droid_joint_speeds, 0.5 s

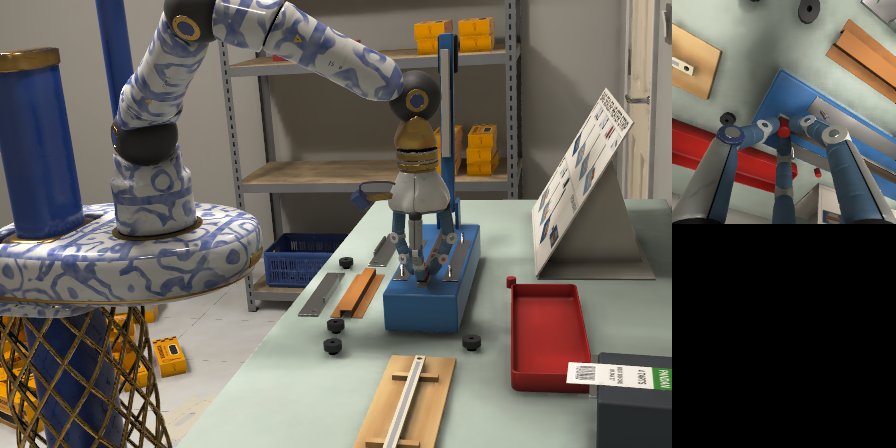R joints 45 49 48 91 -41 59 -76, 556 -119 964, 0 0 -100, -1 100 0, 13, tips 0 -14 147, 13 7 147, -13 7 147. Torso joints 594. Base. Camera 764 -1236 1367, -28 92 -28, 96 27 -7

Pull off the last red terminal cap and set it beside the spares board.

[0.00, -0.02, 0.01, -0.01, 0.02, 0.02, -0.01, 1.00, 0.000, 0.039, -0.022, -0.044, -0.023, -0.034, 0.042, -0.025, -0.032, 0.000, 0.000, 0.000, 0.000]
